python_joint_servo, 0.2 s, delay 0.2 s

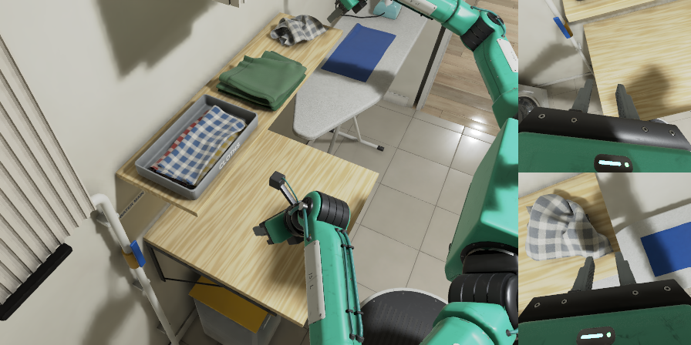R joints 100 64 -77 82 -104 82 -154, 710 -526 374, 55 -8 -83, -15 -99 0, 34. L joints 133 68 -115 133 80 -69 42, 522 278 326, 61 -10 -79, -36 -92 -17, 38. Torso joints 671. Base. Camera 285 716 1110, 32 -55 -77, -87 -50 -1
right.servo_j([1.738, 1.111, -1.336, 1.428, -1.812, 1.426, -2.691])
right.gripper.move(0.034)
left.servo_j([2.315, 1.190, -2.006, 2.315, 1.391, -1.199, 0.736])
left.gripper.move(0.038)
torso.move(0.671)
base.move(0.000, 0.000, 0.000)

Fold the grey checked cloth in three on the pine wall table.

right.servo_j([1.682, 1.114, -1.341, 1.412, -1.831, 1.325, -2.720])
